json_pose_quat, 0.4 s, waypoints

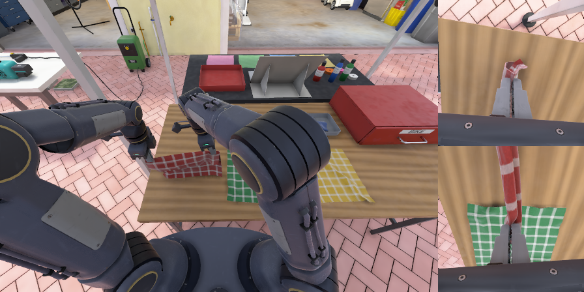R 420 24 195, 0 -21 -98, 100 9 -2, 2. L 398 269 173, 0 3 -100, 100 9 0, 2. Base. Head 0 52. Camera 48 1 692, 62 0 -78, 0 -100 0
{"right": {"position": [0.420, 0.024, 0.195], "rotation": [0.069, 0.669, 0.735, -0.079], "gripper": 0.002}, "left": {"position": [0.398, 0.269, 0.173], "rotation": [0.013, -0.675, -0.738, -0.012], "gripper": 0.002}, "base": [0.000, 0.000, 0.000], "head": [-0.001, 0.900]}

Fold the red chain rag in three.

{"right": {"position": [0.428, 0.008, 0.193], "rotation": [0.070, 0.669, 0.735, -0.079], "gripper": 0.000}, "left": {"position": [0.406, 0.253, 0.171], "gripper": 0.000}}
